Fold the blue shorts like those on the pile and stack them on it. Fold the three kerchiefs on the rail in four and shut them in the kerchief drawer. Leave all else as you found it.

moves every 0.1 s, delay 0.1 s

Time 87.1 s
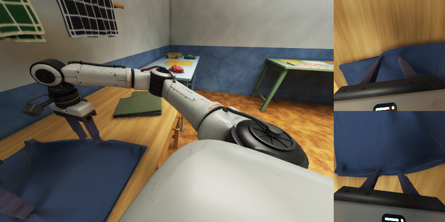C535 R426589328500600500405500532066e498535345 L409589276500600500405500533066e403522202 E442535

E625494
E639493
E640493
E629494
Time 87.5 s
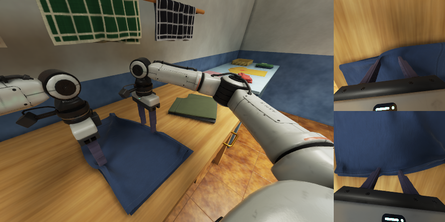C533 R487589352500600500435500576066e558536330 L446590316500600500435500576066e402523255 E473533

E605495
E571497
hold
hold
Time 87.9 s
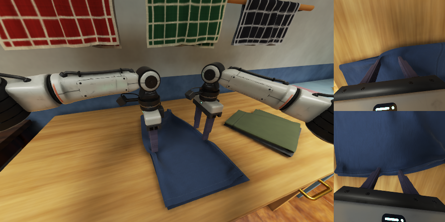C532 R540590346500600500473500596066e595536297 L488590331500600500473500596066e422523294 E498532

hold
hold
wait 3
R500502500 L500502500
R500504500 L500504500
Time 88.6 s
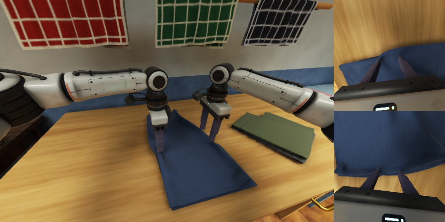C532 R544590345500600500476500597066e597536294 L491590332500600500477500597066e425523297 E500532

R500506499 L500506501
R500508499500501500500 L500507501
R500509500e502500499 L500508500
R500509500 L501508500
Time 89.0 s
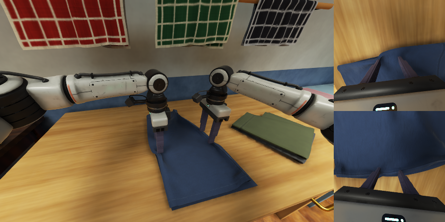C532 R544592344500600500477500597066e597538293 L491593332500600500477500597066e425524297 E500532

R500507500 L500507500
R500506500 L500506500
hold
hold
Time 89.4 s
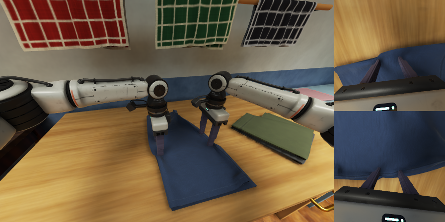C532 R544596344500600500477500597066e598539293 L491597332500600500477500597066e424526297 E500532

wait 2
R500501500 L500501500
R500502500 L500502500
R500503500
L500502500
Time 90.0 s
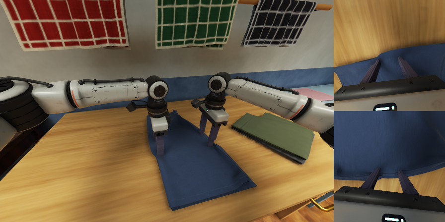C532 R544597344500600500477500597066e598539293 L491597332500600500477500597066e425526297 E500532

R500502500 L500502500
R500502500 L500502500
R500502500500500500497 L500503500500500500497
R500503500
hold
